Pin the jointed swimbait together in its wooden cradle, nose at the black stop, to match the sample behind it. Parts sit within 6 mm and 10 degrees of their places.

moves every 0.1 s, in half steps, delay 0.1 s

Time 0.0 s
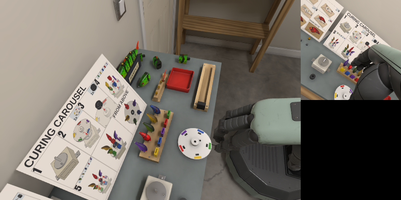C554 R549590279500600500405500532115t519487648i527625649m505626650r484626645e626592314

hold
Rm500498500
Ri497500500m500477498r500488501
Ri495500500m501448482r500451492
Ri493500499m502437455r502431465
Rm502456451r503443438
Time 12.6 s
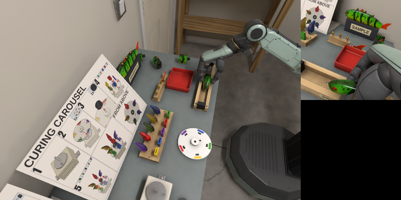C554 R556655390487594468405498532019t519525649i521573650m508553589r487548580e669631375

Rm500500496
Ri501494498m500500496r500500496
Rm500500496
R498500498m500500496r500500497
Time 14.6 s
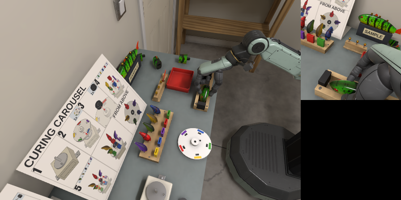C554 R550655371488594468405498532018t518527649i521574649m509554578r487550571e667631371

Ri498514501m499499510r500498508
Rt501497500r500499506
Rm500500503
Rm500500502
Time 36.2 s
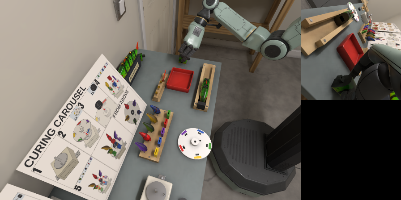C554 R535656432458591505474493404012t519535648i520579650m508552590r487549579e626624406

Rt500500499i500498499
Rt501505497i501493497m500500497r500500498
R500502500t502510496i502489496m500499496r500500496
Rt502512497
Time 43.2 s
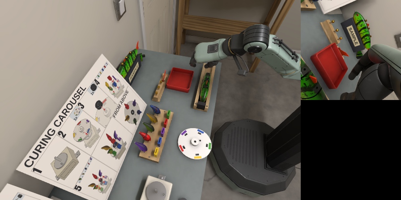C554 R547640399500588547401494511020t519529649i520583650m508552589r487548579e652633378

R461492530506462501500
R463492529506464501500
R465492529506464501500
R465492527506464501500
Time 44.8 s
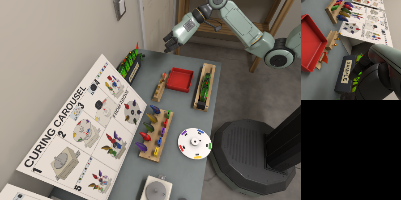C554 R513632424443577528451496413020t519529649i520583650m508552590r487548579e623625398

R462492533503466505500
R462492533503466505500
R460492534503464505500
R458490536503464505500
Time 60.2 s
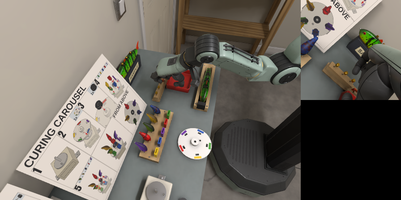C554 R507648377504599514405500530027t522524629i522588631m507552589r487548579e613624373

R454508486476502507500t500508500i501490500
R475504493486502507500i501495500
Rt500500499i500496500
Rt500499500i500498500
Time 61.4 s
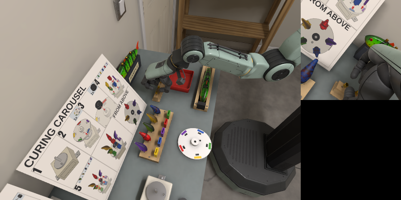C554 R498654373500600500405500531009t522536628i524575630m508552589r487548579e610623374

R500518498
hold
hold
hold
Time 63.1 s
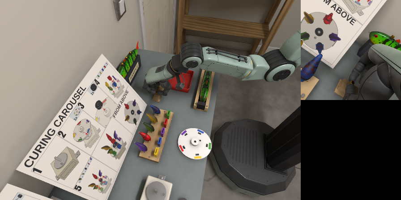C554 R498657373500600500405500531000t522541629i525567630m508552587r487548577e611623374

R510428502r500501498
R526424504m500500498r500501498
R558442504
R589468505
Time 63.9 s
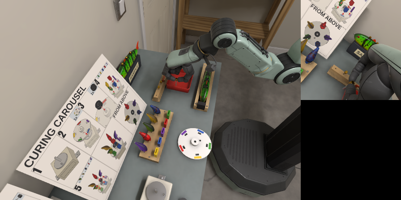C554 R525638374498600501405497531000t522541628i525567631m508552583r487549573e630630376

R607502507
R601502507502500498500
R577508504
R551514503500500498500
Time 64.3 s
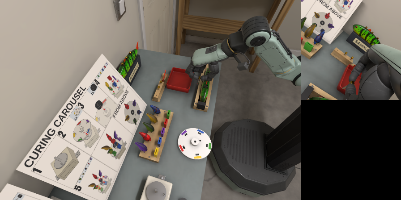C554 R547638375496600502405496531000t522541628i525567631m508552583r487549573e650634377

R524512501
hold
hold
hold
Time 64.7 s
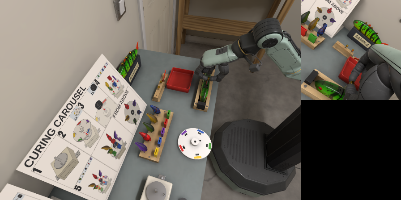C554 R552640376497600502405496531000t522541628i525567631m508552583r487549573e653634378

R500506500501500496500
R498514500503500495500
R498512500503500495500
R498508500
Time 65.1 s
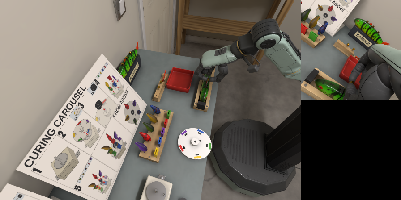C554 R552642376499600503405498531000t522541628i525567631m508552583r487549573e652634377

R500508500500500500500
R502510500
hold
R500502500
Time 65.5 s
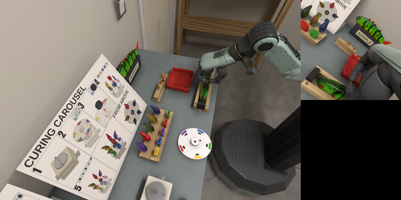C554 R552644376500600504405499531000t522541628i525567631m508552583r487549573e653634378

hold
hold
R500508500
R500516500
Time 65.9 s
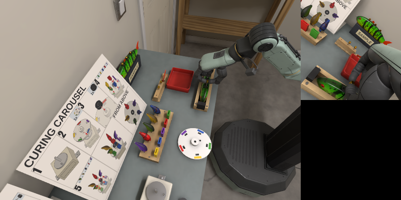C554 R552644376500600504405499531000t522541628i525567631m508552583r487549573e653634378

R500522500
R500524500
R500522500
R500520500
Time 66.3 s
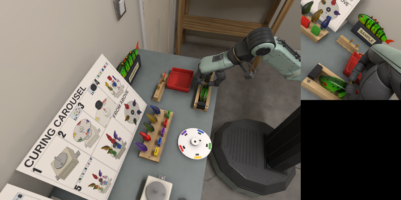C554 R552649376500600504405499531000t522541628i525567631m508552583r487549573e656634378

R500512500
R500504500
hold
hold
Rt500501500i500499500
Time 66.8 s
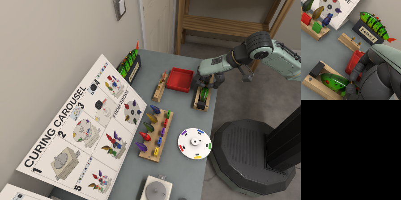C554 R552651375500600504405499531000t522542628i525567631m508552583r487549573e657634378

Rt500499500i500499500
Ri500501500
Rt500499500
Rt500499500i500502500
Rt500498500
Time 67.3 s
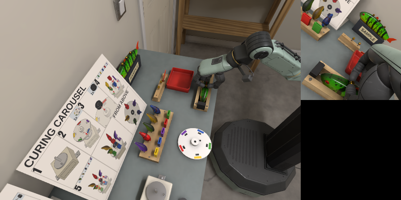C554 R552651375500600504405499531001t522540628i525568631m508552583r487549573e657634378

Rt500494500i499505499
Rt501492501i499508500m500500503r500499503
Rt501496501i499507500m500499504r500499505
Rt501500500m500499504
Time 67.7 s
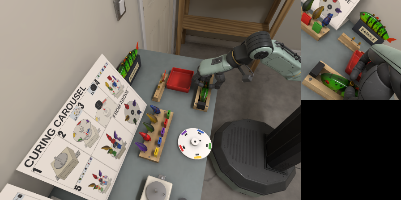C554 R552651375500600504405499531012t522533629i524576631m508552585r487548576e657634378

R500486500t500503500m500500503r500500503
R498464500m500501502
R481448502m500501502r500500501
R454442504
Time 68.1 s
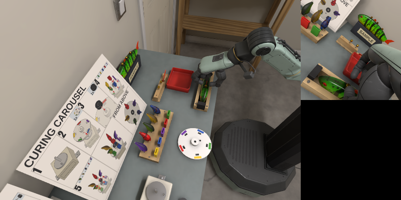C554 R550645376500600503405499531010t522536629i523577631m508552588r487548579e652634377

R429454507498500500500
R410478507
R402494510498500500500
R400500509
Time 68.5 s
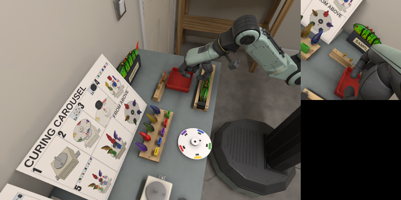C554 R532639378501600502405500531010t522536629i523577631m508552589r487548579e632631376

R402500510498500502500
R402500510
R406510508
R416528509499500504500
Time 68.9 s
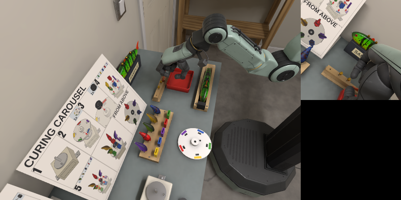C554 R513639380501600501405501531010t522536629i523577631m508552589r487548579e618626377

R439548507
R467566503
R490570500
R500560500
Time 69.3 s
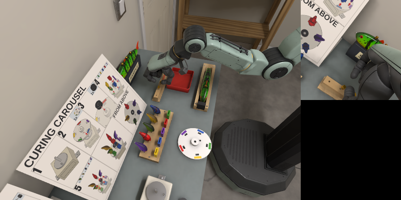C554 R501650381501600500405501531010t522536629i523577631m508552589r487548579e611623377

R502540498500500502500
hold
R500504500
hold
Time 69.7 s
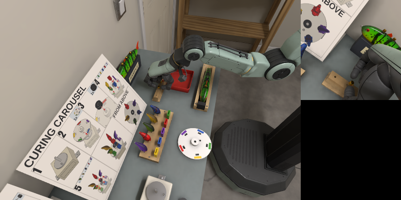C554 R501657381500600500405500531010t522536629i523577631m508552589r487548579e614624377

hold
R500502500
R500504502
hold
hold
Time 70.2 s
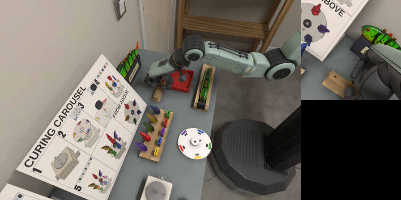C554 R501657381500600500405500531010t522536629i523577631m508552589r487548579e614624377

hold
Rt500502500i501496500
Rt500504500i501495500
Ri501494500
Ri500495500
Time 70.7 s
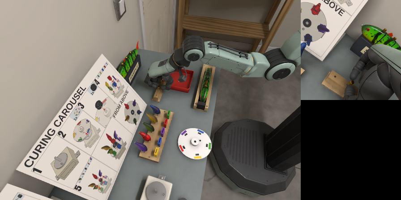C554 R501658381500600500405500531005t522539629i524573631m508552589r487548579e614624377

Rt500502500i500495500
Rt500502500i501494500
Rt500504500i501494500
Rt500500499i500499499
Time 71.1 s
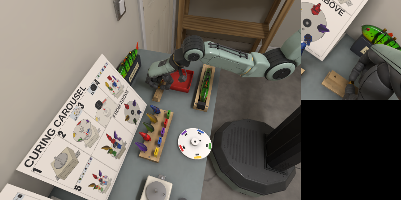C554 R501657381500600500405500531000t522541630i525566632m508552589r487548579e614624377

Rt500502498i500499498m500500498r500500498
Rm500500496r500500497
R500484500t500504499i500497499r500500496
R500458500m500500496
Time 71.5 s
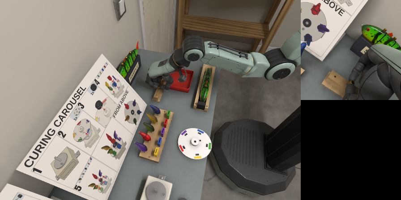C554 R501657381500600500405500531000t522541629i525567631m508553586r487548577e614624377

R506434501r500501498
R518424502
R542432505
R574454508
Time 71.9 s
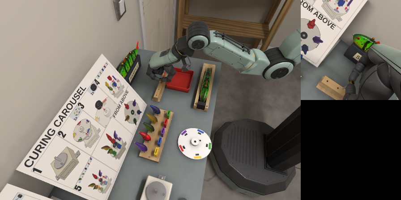C554 R504643381499600500405499531000t522542629i524567631m508553583r487549574e612623377

R598478511500502500500
R608492511
R612500512502500500500
R610502511
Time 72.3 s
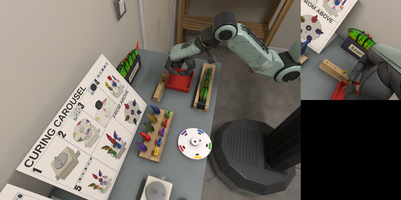C554 R528638384497600501405497532000t522542629i524567631m508553583r487549574e631631378

R608502511
R606502511500500498500
R590506509
R564512506502500498500
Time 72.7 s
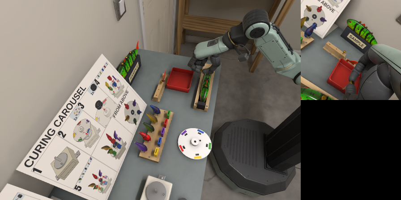C554 R551639385497600501405496532000t522542629i524567631m508553583r487549574e651634378

R536512504
R514508501
hold
hold
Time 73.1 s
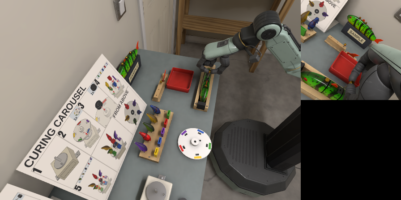C554 R555640386497600502405496532000t522542629i524567631m508553583r487549574e657634378

hold
R500506502
R500514502500500498500
R500512500
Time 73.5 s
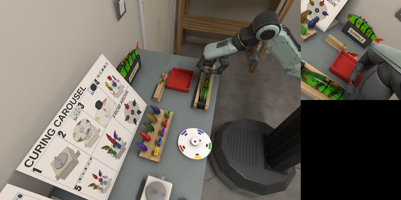C554 R555642386498600502405497532000t522542629i524567631m508553583r487549574e657634378

R498508500
R500508500
R500510500
R500508500
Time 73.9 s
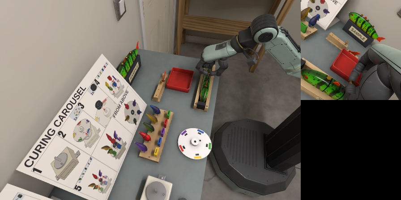C554 R555644386498600503405497532000t522542629i524567631m508553583r487549574e658634378

hold
hold
hold
R500512500
R500524500
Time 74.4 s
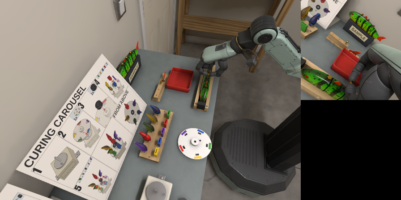C554 R555644386498600503405497532000t522542629i524567631m508553583r487549574e659634378

R500532500
R500532500
R502520500
hold
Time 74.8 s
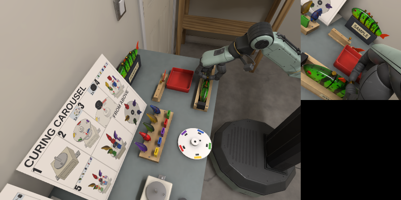C554 R555651386498600503405497532000t522542629i525567631m508553583r487549574e663634378

hold
R500502500t500501499i500498499r500500499
Rt500499500i500499500r500501500
Ri500501500r500500501
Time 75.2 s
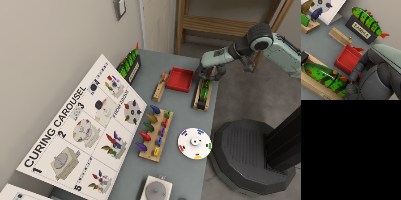C554 R555651386498600502405497532000t522542629i525567631m508553583r487549574e663634378

Rr500500501
Rt500499500i500502500
hold
Rt500494500i499506500
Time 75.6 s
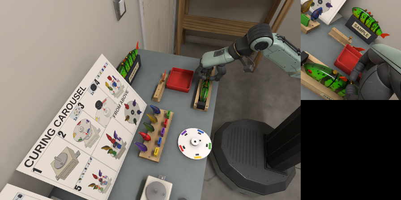C554 R555651386498600502405497532001t522540629i525568631m508553583r487549575e663634378

Rt500493500i498511500m500500503r500499502
Rt500496500m500499504r500499504
Rt501500500i500504500m500499504
R500486500i500499500m500500503
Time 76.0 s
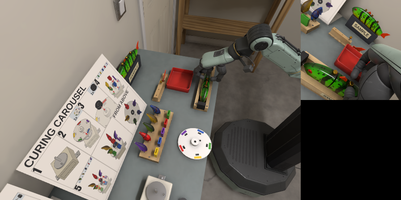C554 R555651386498600502405497532012t522534629i523578631m508552586r487549577e663634378

R498462500t500501500m500501502r500500501
R482446500t500501500r500500501
R453444502
R425458504498500498500m500500501
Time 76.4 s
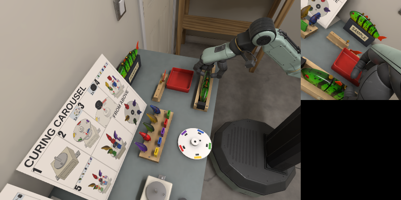C554 R554644386498600502405497532010t522536629i523577631m508552589r487548579e657634378

R409480505
R401494503
R401498503498500500500
R401498503
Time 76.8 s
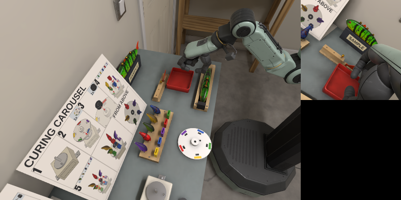C554 R535639387499600502405499532009t522536629i523577631m508552590r487548579e635632379

R401500505
R405512504500498502500
R415528504498498502500
R438548503
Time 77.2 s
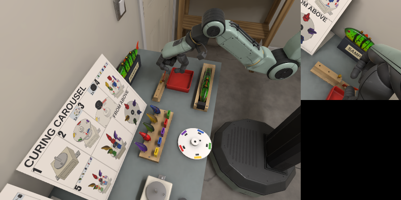C554 R511640388501600500405500531009t522536629i523577631m508552590r487548579e614624380

R467566501
R488570499
R498558500
R502540498
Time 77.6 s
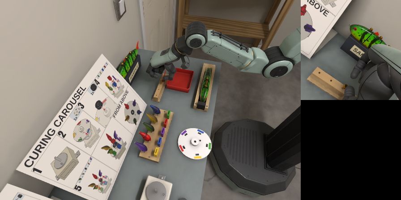C554 R504653389501600500405501531009t522536629i523577631m508552590r487548579e615625380

hold
hold
hold
hold
